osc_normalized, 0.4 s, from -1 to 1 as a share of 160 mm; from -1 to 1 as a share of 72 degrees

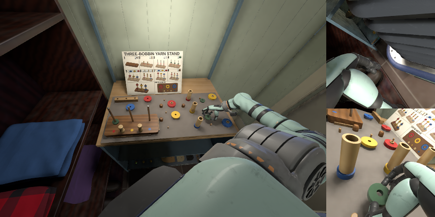R 237 -523 860, -10 36 -93, 97 26 0, 20, tips 14 16 91, 14 62 92, 5 36 56. L 39 246 467, -25 13 -96, -85 44 28, 81, tips 13 10 103, 18 -89 104, 3 -90 105. Base. Head -36 48. Camera 84 -48 1435, 50 -39 -77, -58 -81 3

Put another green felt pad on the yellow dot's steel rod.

[0.328, 0.218, 0.392, 0.000, -0.006, 0.127, 0.86, 0.000, 0.021, -0.005, 0.004, -0.016, -0.006, 0.000, 0.006, -0.011, 0.000, 0.000, 0.000, 0.000, 0.000, 0.000, -1.00, 0.000, 0.000, 0.000, 0.000, 0.000, 0.000, 0.000, 0.000, 0.000, 0.000, 0.000, 0.000, 0.000, 0.000]
